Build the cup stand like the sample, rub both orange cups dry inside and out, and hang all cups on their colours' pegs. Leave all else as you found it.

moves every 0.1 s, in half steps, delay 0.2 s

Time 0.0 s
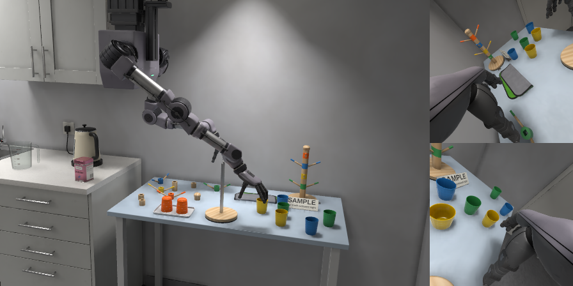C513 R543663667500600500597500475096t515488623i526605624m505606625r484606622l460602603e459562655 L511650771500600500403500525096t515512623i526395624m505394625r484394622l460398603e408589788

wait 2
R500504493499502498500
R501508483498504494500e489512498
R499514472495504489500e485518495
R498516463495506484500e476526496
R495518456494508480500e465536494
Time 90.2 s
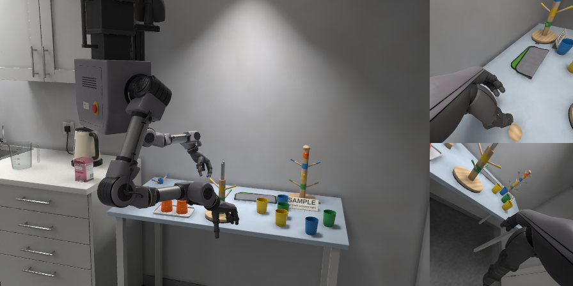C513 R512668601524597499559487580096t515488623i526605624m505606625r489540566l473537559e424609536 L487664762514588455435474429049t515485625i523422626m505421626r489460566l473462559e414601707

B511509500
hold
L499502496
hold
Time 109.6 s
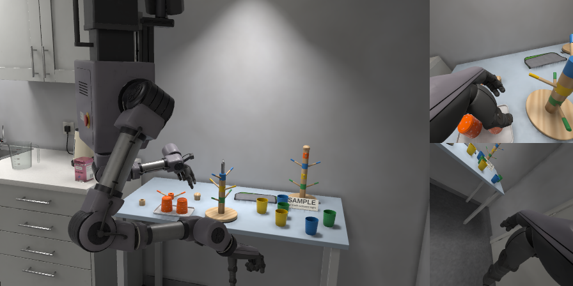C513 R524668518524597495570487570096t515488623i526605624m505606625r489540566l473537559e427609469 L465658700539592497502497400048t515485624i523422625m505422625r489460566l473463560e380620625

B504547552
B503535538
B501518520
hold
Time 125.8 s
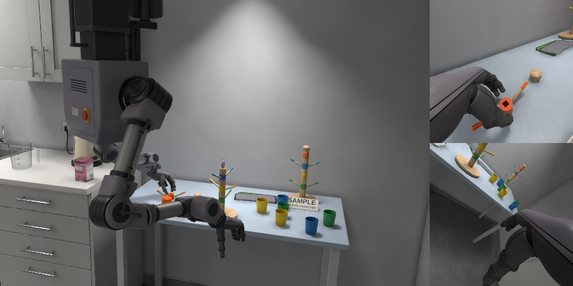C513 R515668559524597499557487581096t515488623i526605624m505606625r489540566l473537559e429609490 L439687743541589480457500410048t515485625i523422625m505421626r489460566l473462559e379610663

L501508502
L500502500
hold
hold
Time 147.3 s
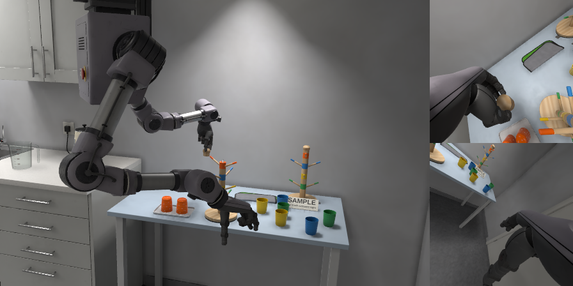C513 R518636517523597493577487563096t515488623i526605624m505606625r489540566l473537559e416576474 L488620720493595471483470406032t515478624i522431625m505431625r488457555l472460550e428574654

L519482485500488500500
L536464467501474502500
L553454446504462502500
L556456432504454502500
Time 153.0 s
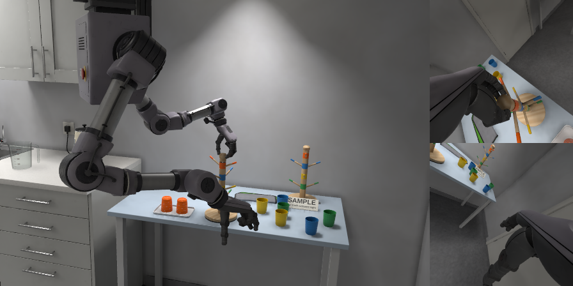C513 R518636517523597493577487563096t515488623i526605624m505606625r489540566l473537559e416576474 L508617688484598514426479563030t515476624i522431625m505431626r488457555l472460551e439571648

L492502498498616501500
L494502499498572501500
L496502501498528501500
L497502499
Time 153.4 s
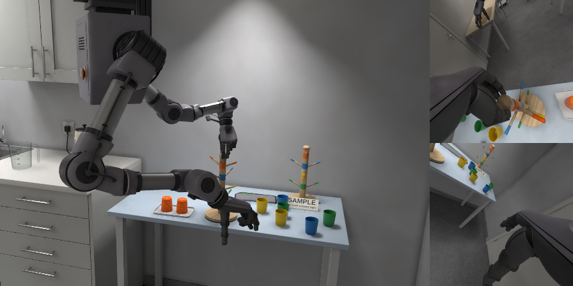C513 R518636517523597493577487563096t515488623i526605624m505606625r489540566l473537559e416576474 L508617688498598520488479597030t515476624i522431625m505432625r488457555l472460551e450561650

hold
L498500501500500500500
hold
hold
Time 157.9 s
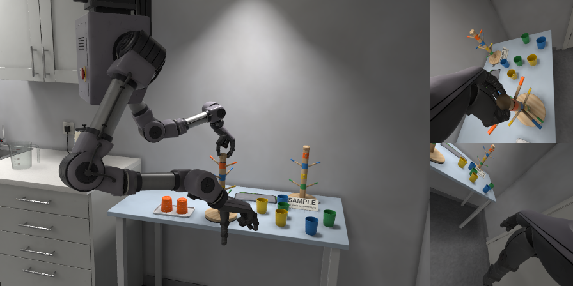C513 R518636517523597493577487563096t515488623i526605624m505606625r489540566l473537559e416576474 L508618688480598495405479475031t514475624i523429625m505430625r489459559l473463554e432579640

L496502493499620498500
L496502493497620499500r500499499l500499498
L495502496498620501500
L493502497498618501500
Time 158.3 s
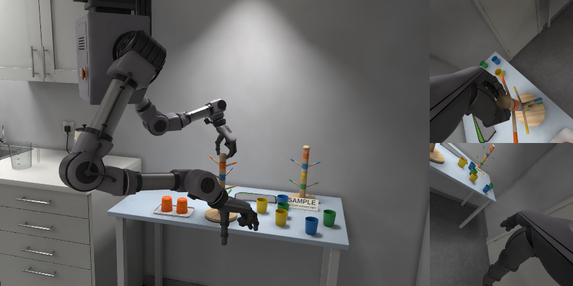C513 R518636517523597493577487563096t515488623i526605624m505606625r489540566l473537559e416576474 L508618688483598512420479556031t515476624i523430625m505430625r488459556l473462553e439571648

L493500497498614501500
L496500498500574500500r500499500l500499500
L496500498500530500500
L497502499
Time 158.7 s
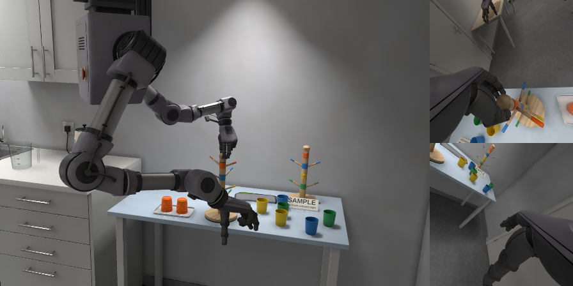C513 R518636517523597493577487563096t515488623i526605624m505606625r489540566l473537559e416576474 L508618688496598520485480597031t515476624i523430625m505431625r488458556l473461551e451561650

Lt502483496m500507498
hold
hold
L499500498500500500500
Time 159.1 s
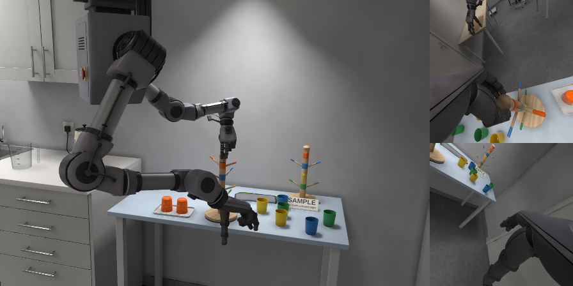C513 R518636517523597493577487563096t515488623i526605624m505606625r489540566l473537559e416576474 L508618688498598520491479597031t515476624i523430625m505431625r488457556l472460551e451561650

hold
hold
hold
L500502500500492500500t502489498i500505499m500504499
L500502500500478500500t500497500i500501500m500501500
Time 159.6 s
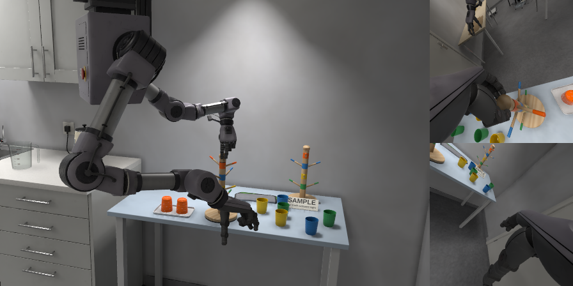C513 R518636517523597493577487563096t515488623i526605624m505606625r489540566l473537559e416576474 L508618688498598520492480598031t515476624i523430625m505431625r488457556l472460551e451561650

L500502500502440499500t500501500i500499500m500499500
L501502502502402499500
L501502502500378500500t501500500i500498500m500499500
L504500502499376498500t501500500i500498500m500499500
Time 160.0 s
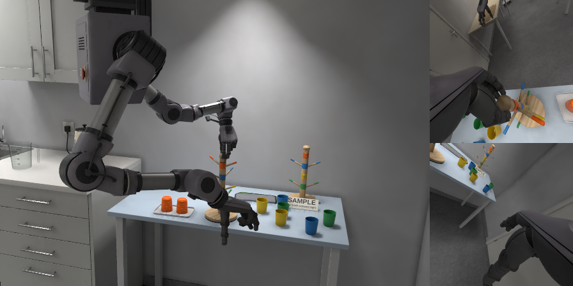C513 R518636517523597493577487563096t515488623i526605624m505606625r489540566l473537559e416576474 L508618688490598518456479587034t514479624i523430625m505429625r488457556l472460551e445566650

L505500504501376497500t501503500i500497500m500498500
L504500507502376499500m500498499
L502498506502376499500m500498499
L502498506503374498500
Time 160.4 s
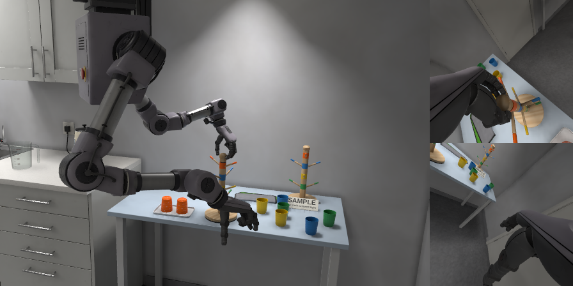C513 R518636517523597493577487563096t515488623i526605624m505606625r489540566l473537559e416576474 L508618688479598504405478522039t515481624i523427625m505426625r488457556l472460551e434576644

L502498506503372498500t500499500m500501500
L502498506502376499500t500499500m500501500
L499496506502378499500
L498498504503378498500
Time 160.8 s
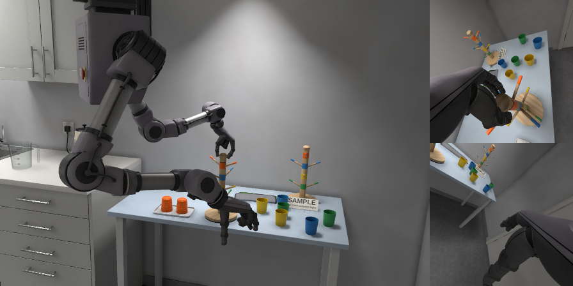C513 R518636517523597492577487563096t515488623i526605624m505606625r489540566l473537559e416576474 L508618688483598486423478440040t515481624i523426625m505426625r488457556l472460551e433580634

L498498504504378499500
L498498504503376501500m500501500
L497496502503374501500
L497496502503382501500
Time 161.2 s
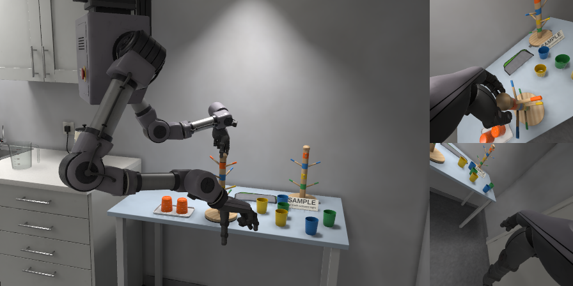C513 R518636517523597492577487563096t515488623i526605624m505606625r489540566l473537559e416576474 L508618688499598478496478403040t515481624i523426625m505426625r488457556l472460551e441578628

L498496501503426501500
hold
L500500500502496499500t500501500m500499500r500502504l500501503
Li500499500m500498500r500501505l500501504
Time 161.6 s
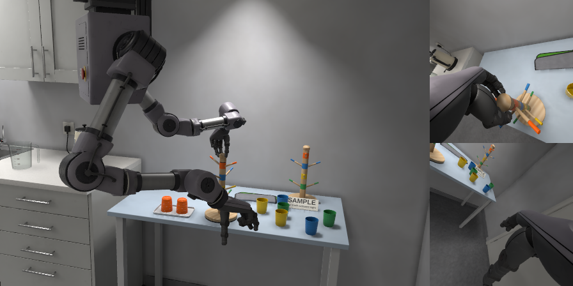C513 R518636517523597493577487563096t515488623i526605624m505606625r489540566l473537559e416576474 L508618688510598482548479415039t515481624i523426625m505427625r488457556l472460551e448573629

Lr500501505l500501504
L501500502500500500500r500501505l500501505
Lr500501505
L500500500500502500500t500497500i500503500m500503500r500501504l500501504
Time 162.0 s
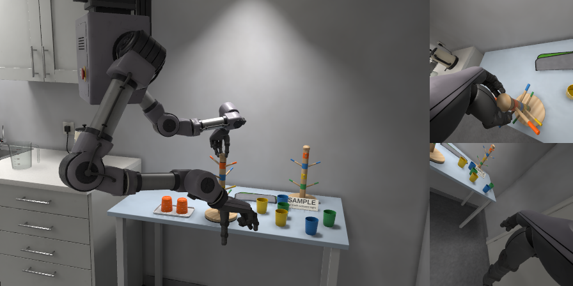C513 R518636517523597493577487563096t515488623i526605624m505606625r489540566l473537559e416576474 L508618688510598482548479415041t515481624i523425625m505425625r488459562l473461556e448573629

L500500500500508500500t500495500i499506500m500506500
L500500500500514500500m500510500
L500500500500514500500t500496500i500499500m500504500
L502500499500538500500t500498500i500501500m500499500
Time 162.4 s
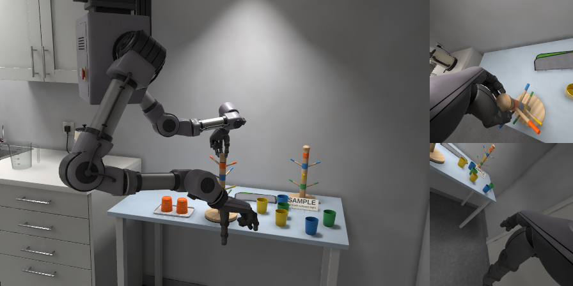C513 R518636517523597493577487563096t515488623i526605624m505606625r489540566l473537559e416576474 L508618689509598482544480413034t515478624i523428625m505429625r489460566l473462560e447573629

L504500499500578500500t501490498i500504499m500502499r500500498l500500498
L504502499500608500500t501488498i499508499m500505498r500500497
L503500498500618500500m500507498l500500497
L503500498499620498500t500487497i499508498m500507497r500500497
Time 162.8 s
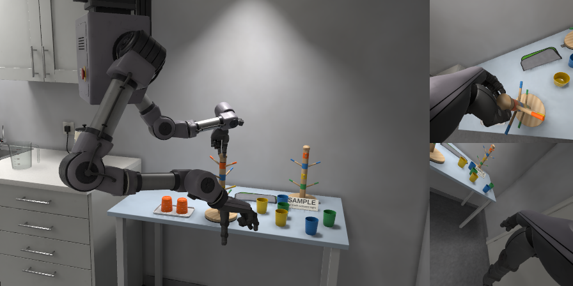C513 R518636517523597493577487563096t515488623i526605624m505606625r489540566l473537559e416576474 L508618688500598479498479402033t515476624i523428625m505429625r489460564l473462558e442578628

L502500496499622498500t500486496i499509498m500508497r500500497l500500498
L504500495500622500500t501485496l500500498
L501502494500620500500r500500497l500500498
L501500494500618500500l500500498
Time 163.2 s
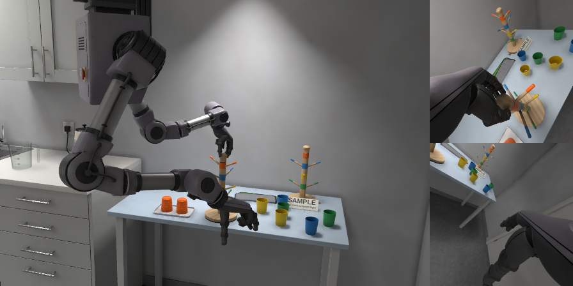C513 R518636517523597493577487563096t515488623i526605624m505606625r489540566l473537559e416576474 L508618688484598487424479439031t515476624i523429625m505429625r489460560l473462556e433581633

L500500493499620498500
L498500494497620499500r500499498l500499498
L498500494497622499500
L497500495500620500500
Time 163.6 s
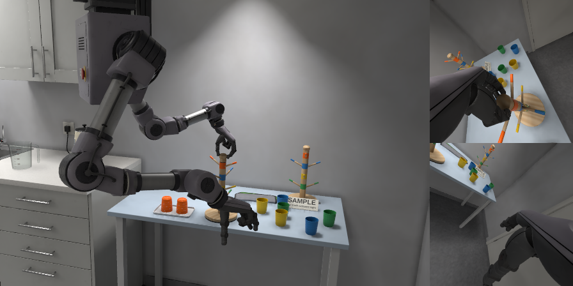C513 R518636517523597493577487563096t515488623i526605624m505606625r489540566l473537559e416576474 L508618688479598504404479517031t515476624i523429625m505429625r488459558l473462554e433577644

L497500495500620500500r500499499l500499498
L495502496498618501500
L495500496498620501500
L495500496497594499500
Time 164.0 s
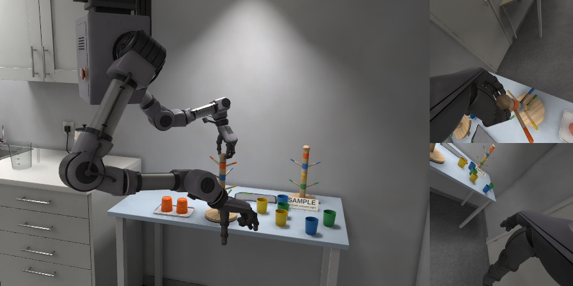C513 R518636517523597493577487563096t515488623i526605624m505606625r489540566l473537559e416576474 L508618688489598518450479584031t514476624i523430625m505430625r488458557l472461551e444567650

L496500498499552498500
L497500499500514500500
L499502498t502482495i499509498m500508498r500499499l500499500
hold
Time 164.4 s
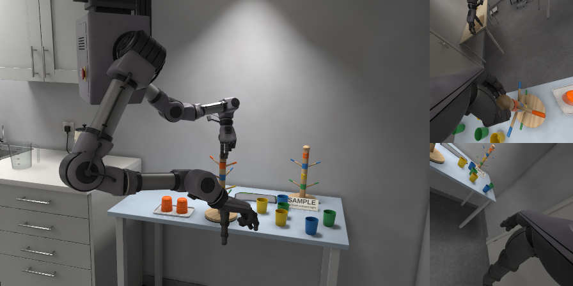C513 R518636517523597493577487563096t515488623i526605624m505606625r489540566l473537559e416576474 L508618688498598520491480598031t515476624i522431625m505431624r488458556l472461551e451561650

hold
L499502498500492500500t502485497i500506499m500506499
L500502500500480500500t501494499i500502499m500502499
L500502500503442501500t501500500i500499500m500499500
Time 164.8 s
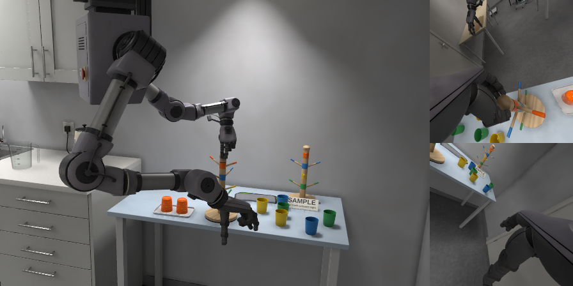C513 R518636517523597493577487563096t515488623i526605624m505606625r489540566l473537559e416576474 L508618688497598520489480597030t514477624i522431625m505431625r488457555l472460551e451561650

L503502501503402501500t501500500
L503502501500380500500t500501500i500499500m500499500
L504502502499378498500i500499500m500499500
L503502505501374497500t500502500i500497500m500498500
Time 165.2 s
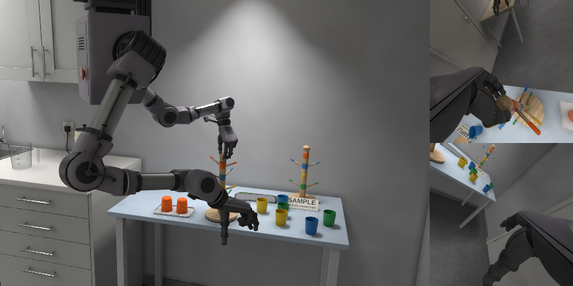C513 R518636517523597493577487563096t515488623i526605624m505606625r489540566l473537559e416576474 L508618687484598514430479568035t514479624i523430625m505429625r488457555l472460551e442569649

L502500506502376499500t500503499i500497500m500497499
L502500506502374499500t500503500
L503498505502376499500t500501500
L501500504502378499500
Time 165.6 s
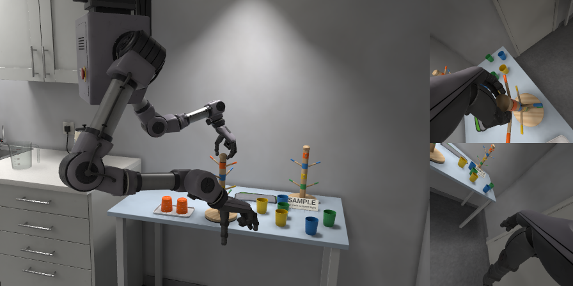C513 R518636517523597493577487563096t515488623i526605624m505606625r489540566l473537559e416576474 L508618688478598499402478500040t514481624i523427625m505426624r488457555l472460551e433578642

L501500504502376499500i500499500m500500501r500501502l500501501
L499500506502376499500r500502503l500501502
L498498504503374501500
L498498504503376501500r500501504l500501504
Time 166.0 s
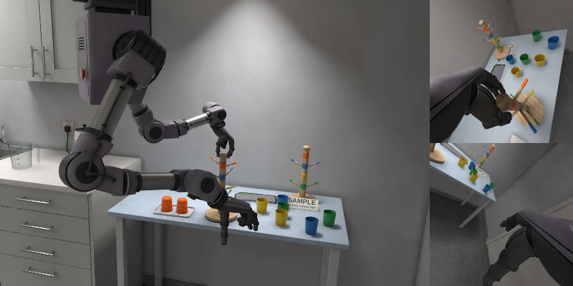C513 R518636517523597492577487563096t515488623i526605624m505606625r489540566l473537559e416576474 L508618688487598483437478425041t514481624i523426625m505425625r488458557l472461552e434581631

L497498502503376501500l500501503
L497498502501376502500r500500503
L497498502501386502500r500501503l500501502
L498498501503424501500
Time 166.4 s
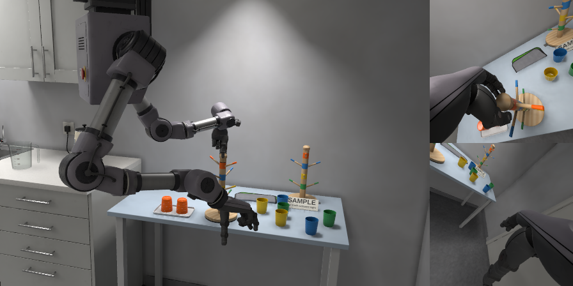C513 R518636517523597492577487563096t515488623i526605624m505606625r489540566l473537559e416576474 L508618688505598479518478404041t514481624i523425625m505425625r488459561l473462555e443576628

L498498501t501501500i500499500m500499500r500501503l500500503
L500500500501496502500r500500503l500500502
Ll500500502
L500498500
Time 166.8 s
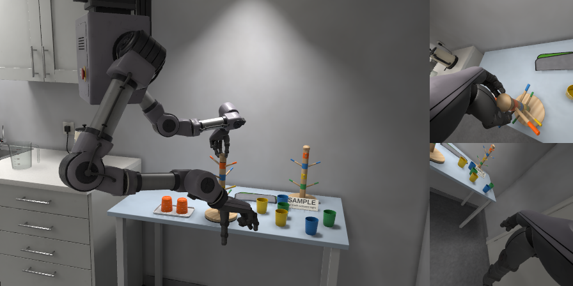C513 R518636517523597493577487563096t515488623i526605624m505606625r489540566l473537559e416576474 L508618688511598483549480415042t515482624i523425625m505425625r489460564l473462558e448573629

hold
hold
L500500500500506500500t500499500i500501500m500501500
L501500502500512500500t500495500i500504500m500505500
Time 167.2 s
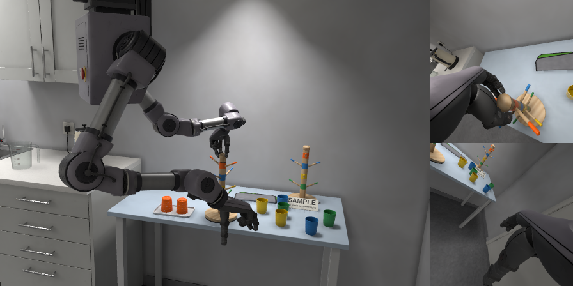C513 R518636517523597493577487563096t515488623i526605624m505606625r489540566l473537559e416576474 L508618688511598483548480415042t515482624i523425625m505424625r489460566l473462559e448573629

L501500502500514500500t500492500i499508500m500508500
L501500502500522500500t500499500i500501500m500501500
L502500499500556500500t500495500i500501500m500501500r500500499
L503502498500594500500t501489498i500504499m500504498r500500497l500500498
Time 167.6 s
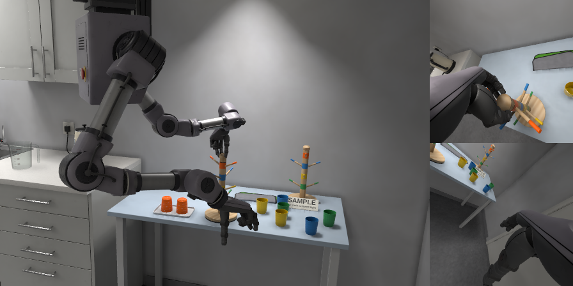C513 R518636517523597493577487563096t515488623i526605624m505606625r489540566l473537559e416576474 L508618689508598482539480410034t515478624i523429625m505429625r489460566l473462559e447574628

L503502498500614500500t501482495i499508498m500508497
L503502498500622500500t501484496r500500497l500500497
L503500498500622500500t501483496i499510498m500509498r500500497
L504500495500622500500l500500498
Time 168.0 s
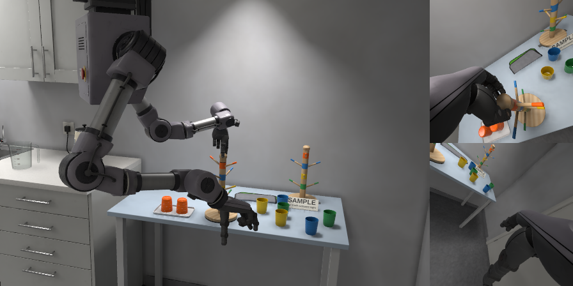C513 R518636517523597493577487563096t515488623i526605624m505606625r489540566l473537559e416576474 L508618688493598481468479408031t515475624i523429625m505429625r489460563l473462557e438580628

L504502495499620498500r500500497l500500498
L501502494497620499500m500509497r500499497l500500498
L500502493498622501500
L498502494500622500500r500499498l500499498
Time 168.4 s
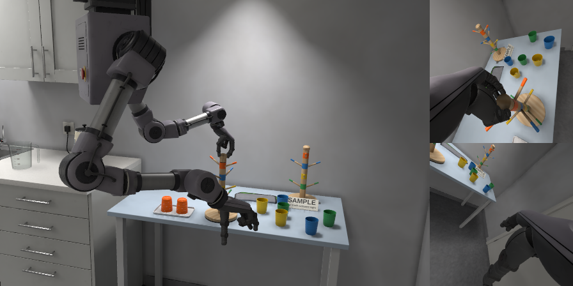C513 R518636517523597493577487563096t515488623i526605624m505606625r489540566l473537559e416576474 L508618688481598492409479465031t515476624i523429625m505430625r489459559l473462555e432580637

L497502492499620498500
L496502493497618499500r500499498l500499498
L497502495497618499500
L495502496498622501500
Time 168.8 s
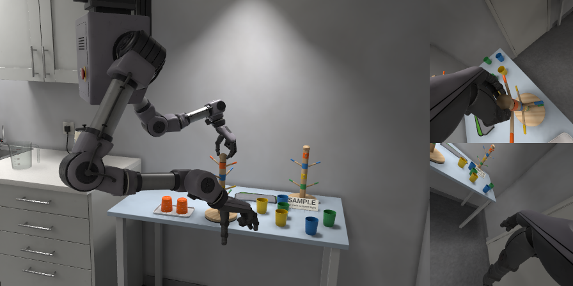C513 R518636517523597493577487563096t515488623i526605624m505606625r489540566l473537559e416576474 L508618688483598512419479555031t515476624i523430625m505430625r488458557l473461552e436574647

L493502497500622500500i499508498r500499499l500499499
L493502497500612500500
L495500496498572501500
L498500497498528501500
